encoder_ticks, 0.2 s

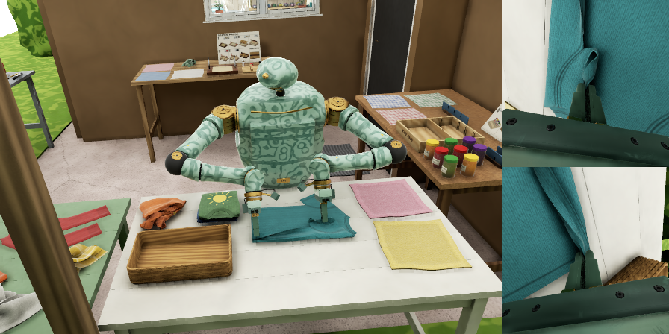R joints 88 42 -102 125 61 -95 35, 497 -149 830, 58 0 -82, 81 -5 58, 3. L joints 84 37 -95 129 78 -108 37, 444 120 831, 42 1 -91, -91 3 -42, 4. Torso joints 253. Base. Camera 1634 -200 1736, -88 3 -48, 7 100 -5
3044,2521,886,3475,2747,965,2451,3,2998,2469,964,3513,2936,823,2466,4,253,0,0,2048

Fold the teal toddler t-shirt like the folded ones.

3043,2526,884,3489,2747,955,2461,0,2996,2475,962,3526,2926,822,2474,0,253,0,0,2048
